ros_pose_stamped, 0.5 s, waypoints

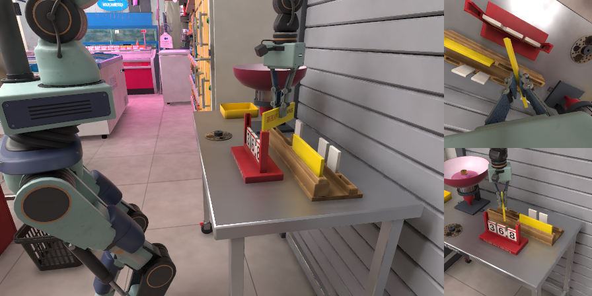R 527 -222 884, 0 1 -100, -27 96 1, 7. Base. Camera -26 -778 1076, 50 78 -37, 84 -54 -1
pose: {position: {x: 0.5268, y: -0.2220, z: 0.8842}, orientation: {x: -0.136, y: 0.991, z: 0.004, w: 0.003}}
gripper: {position: 0.0068}
base: {forward: 0.0000, left: 0.0000, turn_left: 0.000}

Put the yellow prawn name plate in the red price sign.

pose: {position: {x: 0.5130, y: -0.2250, z: 0.8962}, orientation: {x: 0.055, y: 0.998, z: 0.003, w: 0.004}}
gripper: {position: 0.0002}
base: {forward: -0.0001, left: 0.0001, turn_left: 0.000}
